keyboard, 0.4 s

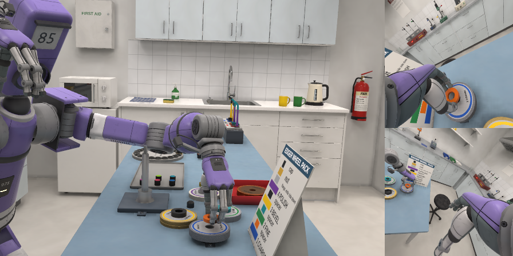R -335 64 779, 0 100 0, 88 0 -48, 96, tips 15 -12 123, 21 106 124, 4 106 125, -13 107 122. L 60 365 924, 0 100 0, -28 0 96, 37, tips 15 -20 124, 24 -72 125, 6 -72 125, -10 -41 61. Base. Camera 427, 1 17 99, 100 -3 0

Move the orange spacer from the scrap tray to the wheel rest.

L> a3 f4 s1 x15
